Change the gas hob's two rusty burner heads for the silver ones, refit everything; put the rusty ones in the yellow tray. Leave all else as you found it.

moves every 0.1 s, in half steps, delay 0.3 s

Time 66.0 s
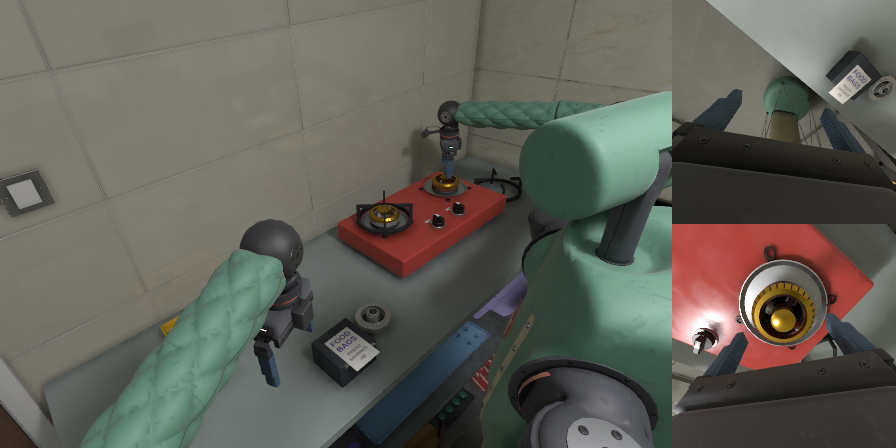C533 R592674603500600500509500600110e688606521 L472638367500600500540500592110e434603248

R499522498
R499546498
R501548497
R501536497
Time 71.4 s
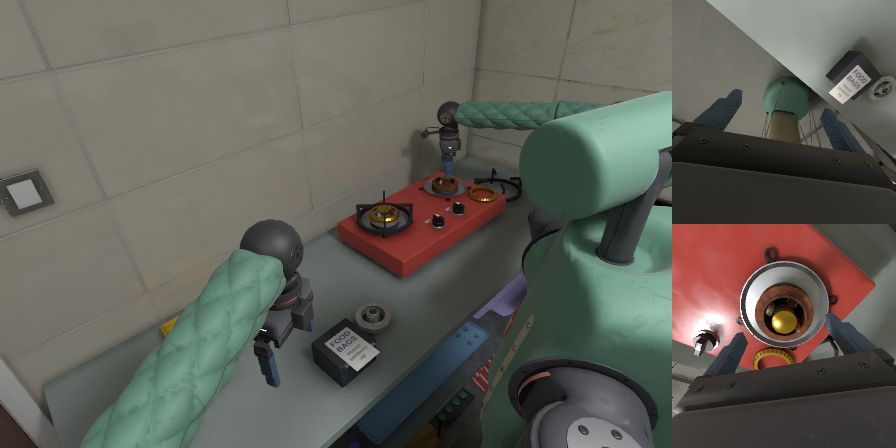C533 R591674603500600500510500600110e688606521 L472638367500600500540500592110e434603248

R501550497
R501540497
R501528497
R503512497
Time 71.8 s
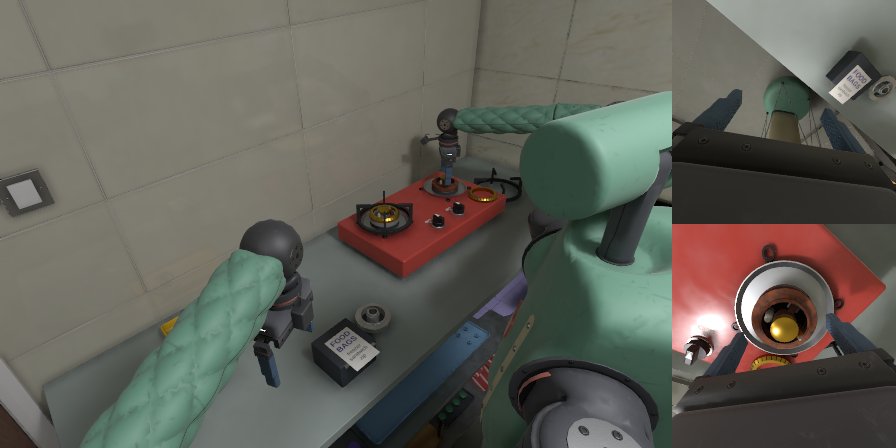C533 R591680603500600500509500600110e687606522 L472638367500600500540500592110e434603248

hold
hold
R499496498501500502460
R499496498501500502460
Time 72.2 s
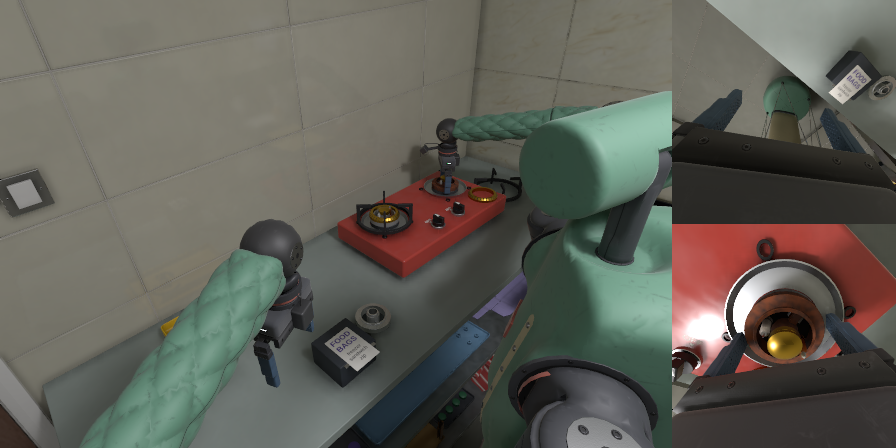C533 R592689603501600500509499600110e686606523 L472638367500600500540500592110e434603248

R501496497500500500460
R501496497500500500490
R501492497500500500490
R501474497500500500490
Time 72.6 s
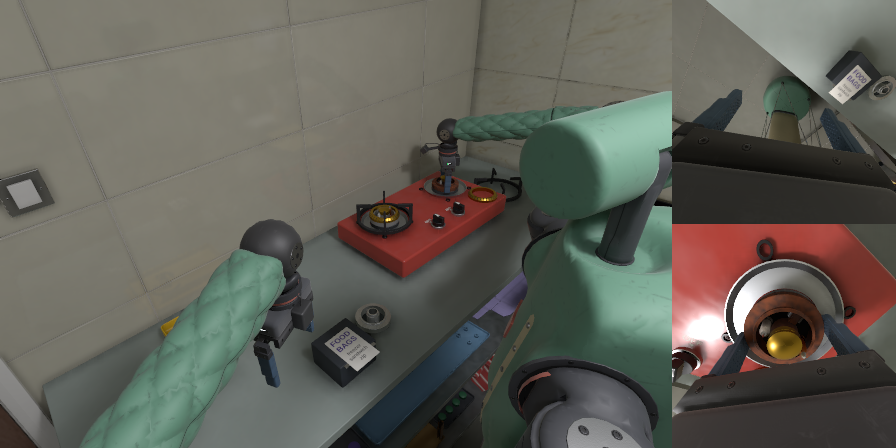C533 R591689603500600501509499600099e686606522 L472638367500600500540500592110e434603248

R501452497e497508503
R501432497
R497422493
R472428476
